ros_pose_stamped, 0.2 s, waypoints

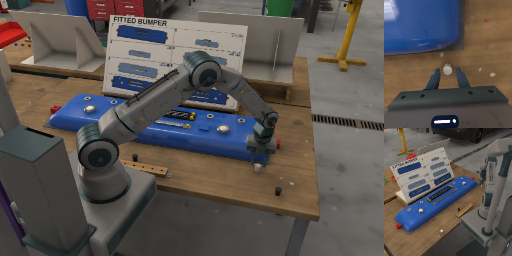R 494 -412 38, 0 0 -100, 17 -99 0, 38. Base. Camera -504 -559 890, 75 33 -57, 41 -91 0
pose: {position: {x: 0.4944, y: -0.4122, z: 0.0383}, orientation: {x: 0.996, y: 0.084, z: -0.001, w: 0.001}}
gripper: {position: 0.0376}
base: {forward: 0.0000, left: 0.0000, turn_left: 0.000}

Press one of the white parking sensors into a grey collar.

pose: {position: {x: 0.4940, y: -0.4119, z: 0.0308}, orientation: {x: 0.996, y: 0.085, z: -0.001, w: 0.002}}
gripper: {position: 0.0384}
base: {forward: -0.0001, left: 0.0000, turn_left: -0.001}
